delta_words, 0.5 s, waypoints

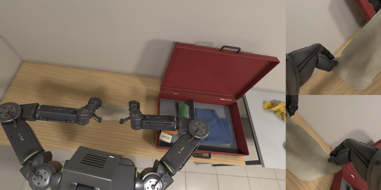R 29 885 352, -2 98 22, -11 -22 97, 0, tips 13 32 105, 19 43 106, 3 41 106, -11 38 103, -23 40 92. L -169 902 366, 6 98 21, -23 22 -95, 0, tips 16 -39 101, 13 -51 105, 3 -48 105, -11 -44 102, -23 -45 92. Base. Camera 1965, 11 89 45, 99 -12 0

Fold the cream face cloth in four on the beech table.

R left 1 down 10 near 32 tipnear 5 tipright 1 open 1t504535481i496479489m502490494r500500500 L left 4 down 21 near 33 tipnear 5 tipleft 1t501478487i503519493m501508496r500500500l500500500 B500500500
